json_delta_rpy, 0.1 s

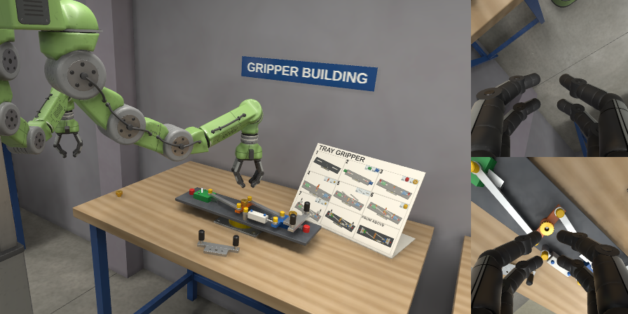R 618 -362 1018, 0 0 -100, 68 -73 0, 18, tips 18 -17 147, 18 17 147, -18 17 147, -18 -17 146. L 426 402 1010, 0 0 -100, -83 55 0, 23, tips 19 19 146, 18 -19 146, -18 -19 146, -18 18 146. Base. Camera -466 -1011 1534, 80 52 -32, 55 -83 4

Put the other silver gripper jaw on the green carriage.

{"right": {"position": {"x": 0.1, "y": 0.9, "z": 0.2}}, "left": {"position": {"x": 0.2, "y": 0.8, "z": -0.4}}, "base": {"forward": -0.5, "left": 17.5, "turn_left": 0.0}}
